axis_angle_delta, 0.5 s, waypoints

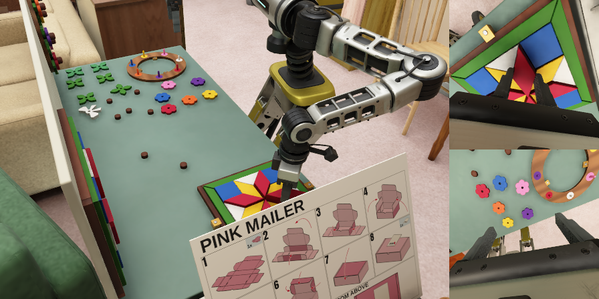R 360 -180 251, 0 0 -100, 0 -100 0, 110. L 198 493 54, 0 0 -100, 55 84 0, 38. Base. Camera 516 1053 731, -20 -73 -65, -96 26 0

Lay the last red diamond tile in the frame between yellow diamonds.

right position: 0.0 0.0 0.0
left position: 0.0 0.1 -1.2; rotation: -0.05 0.03 -1.00 0.5; gripper: 5.3
base: 0.0 0.0 0.0
